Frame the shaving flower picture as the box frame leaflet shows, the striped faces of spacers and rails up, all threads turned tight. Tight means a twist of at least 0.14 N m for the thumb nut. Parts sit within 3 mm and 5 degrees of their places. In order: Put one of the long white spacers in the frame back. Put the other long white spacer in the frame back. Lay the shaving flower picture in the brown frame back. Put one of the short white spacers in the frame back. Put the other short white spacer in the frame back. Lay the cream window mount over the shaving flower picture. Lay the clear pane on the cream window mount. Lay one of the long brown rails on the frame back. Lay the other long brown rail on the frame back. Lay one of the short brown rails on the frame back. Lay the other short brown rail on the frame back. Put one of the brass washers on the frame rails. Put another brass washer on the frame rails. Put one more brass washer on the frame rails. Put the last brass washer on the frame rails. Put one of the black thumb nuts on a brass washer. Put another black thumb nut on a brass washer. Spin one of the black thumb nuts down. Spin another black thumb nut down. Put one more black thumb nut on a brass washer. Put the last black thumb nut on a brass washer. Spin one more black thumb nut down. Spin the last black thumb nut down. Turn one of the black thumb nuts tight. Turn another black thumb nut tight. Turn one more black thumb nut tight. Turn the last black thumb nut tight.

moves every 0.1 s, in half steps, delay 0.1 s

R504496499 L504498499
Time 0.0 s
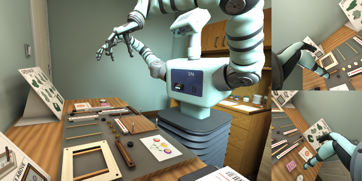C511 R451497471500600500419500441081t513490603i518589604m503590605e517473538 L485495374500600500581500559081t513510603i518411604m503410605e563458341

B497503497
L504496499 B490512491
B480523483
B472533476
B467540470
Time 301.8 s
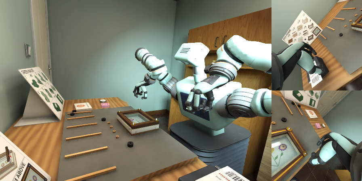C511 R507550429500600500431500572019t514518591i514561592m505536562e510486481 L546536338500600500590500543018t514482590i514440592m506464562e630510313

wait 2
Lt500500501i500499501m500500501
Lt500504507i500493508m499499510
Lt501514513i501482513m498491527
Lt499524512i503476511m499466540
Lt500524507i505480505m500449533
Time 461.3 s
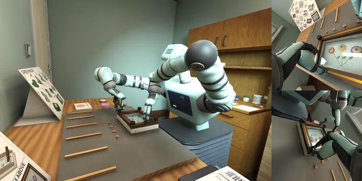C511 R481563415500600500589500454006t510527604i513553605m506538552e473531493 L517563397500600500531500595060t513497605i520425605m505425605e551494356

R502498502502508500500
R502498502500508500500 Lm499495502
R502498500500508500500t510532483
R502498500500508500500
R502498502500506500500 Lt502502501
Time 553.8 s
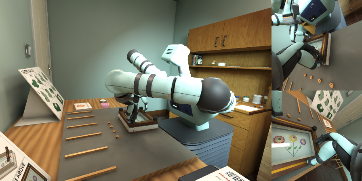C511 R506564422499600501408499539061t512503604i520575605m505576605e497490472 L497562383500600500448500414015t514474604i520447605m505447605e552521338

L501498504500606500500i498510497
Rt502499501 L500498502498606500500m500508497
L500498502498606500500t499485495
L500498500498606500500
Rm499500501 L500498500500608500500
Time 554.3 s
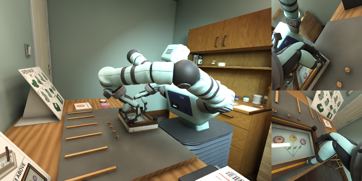C511 R507563423499600500408499539060t513503605i520575605m506576605e497490472 L497562383500600500400500508014t517474604i520447605m505449605e539506361

L502498500500608500500t496486495
L502498500500608500500
L500498502500608500500t492486495
L500498500500608502500
L500498502500596502500t490488496i499508497m501505498
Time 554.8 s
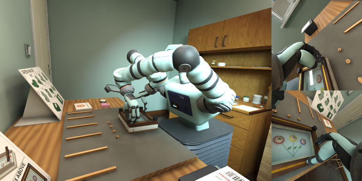C511 R507564423500600500408499539060t513503605i520575605m506576605e497491472 L497562383500600500456500590012t519474604i520449605m504449605e544495365

L501496504500556500500t490486495i499508497m501506497
Rm499500502 L502496502500520500500
Lt489487495m500507497
L503498504t488487495i499506498
L502496502500500500500
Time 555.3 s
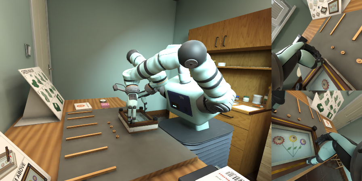C511 R506564423499600500408499540061t513502605i520575605m505575605e497490472 L497562383500600499480501598011t518473603i520450604m505448605e546493363

Rm499501502
Rt502500499 L504498501
Li499504499m500509496
Lt495491497i500503499m500507497
Rm499502502 L505498503t497496499i500501500m500503499
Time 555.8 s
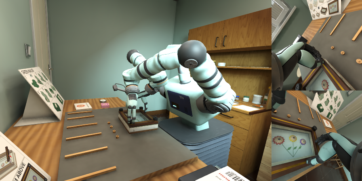C511 R506564423499600501408499539061t513502604i520575605m505575605e497490472 L496562383500600499481501598011t517473603i520451604m505448605e546493364

L507498505502498500500t500501500i500499500m500499500
Rt502501501 Li500499500m500499500
Lt498502500i500499500m500498500
Lt498502500i499498500m500498500
Lt497505500i500494500m500494500
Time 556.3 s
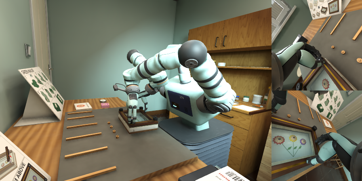C511 R507564422499600501408499539060t513503604i520575605m505576605e497490472 L497562383500600499480501598017t518476604i521448605m505445605e547493364

Lt496509501i500490500m500493500
Lt495509501i499489500
Lt497505500i500494500
Lt498501500
Li500501500
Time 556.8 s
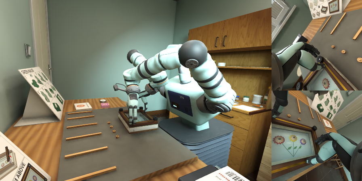C511 R507564422499600501408499539060t513503604i520575605m505576605e497490472 L497562383500600500480500598033t513484604i520438605m505438605e547493363

hold
hold
L498500500
Rm499500502
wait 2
L500498500500470500500
L500498500500440500500
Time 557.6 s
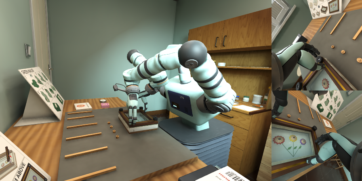C511 R507563422499600501408499539060t513503604i520575605m506576605e497490472 L497562383500600500470500596033t513484604i520438605m505438605e545493364

L500500502500432500500
L500500502500436500500t500497500i500502500m500503500
L500498500500462500500t500495500i500504500m500505500
Rt501500501m498501501 Li500504500m500505500
L502498502500498500500t499496500i500504500m500505500
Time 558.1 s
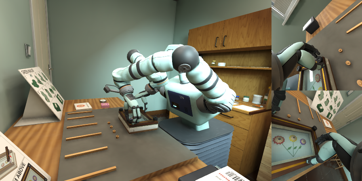C511 R507563422499600501408499539060t513503604i520575605m505576605e497490472 L497563383500600500433500574027t513480604i520440605m505441605e542497366

Lt499496500i500504500m500505500
Lt500496500i500504500m500505500
L500498500t500496500i500504500m500505500
Rm499501501 Lt500501500i500504500m500501500
Rt502499499 Li500505500
Lt500498499i500501500m500502499
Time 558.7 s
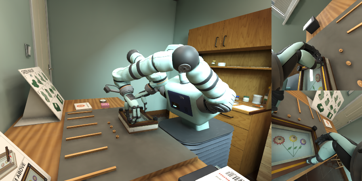C511 R507563422500600500408500539060t513503605i520575605m505576605e496491472 L497562383500600500433500574018t513478605i520447605m505447606e542497366

L500498500500508500500t501489498i499503499m500506498
L500498500500550500500t502482495i499506497m500509496
L500498500500592500500t502482495i499507497
L500498500500610500500t501482494i499507497m500508496
L500498500500606500500t499481493i499508497m500509496
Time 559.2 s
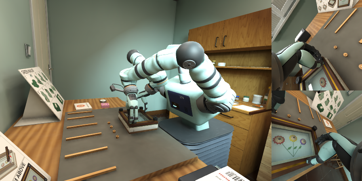C511 R507564423499600500408499539060t513503604i520575605m506576605e497491472 L497563383500600500474500597014t516475604i520448605m505449605e545494365

Rm499500502 L498498500500566500500t495479492i498510497m500509496
L496496501500524500500t492479492i498512496
Lt490479492
L496496501500500502500t489480492
Rt501499501
Lt487480492
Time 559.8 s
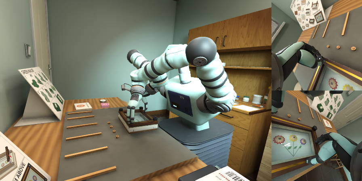C511 R507564422499600501408499539060t513503604i520575605m505576605e497491472 L498563383500600500515500599012t521473604i519447605m504451604e551491359

L500498500500500500500
Rt500499500 Lt486480491i499512496
hold
Rt500499500m499500502
L500498500500500500500
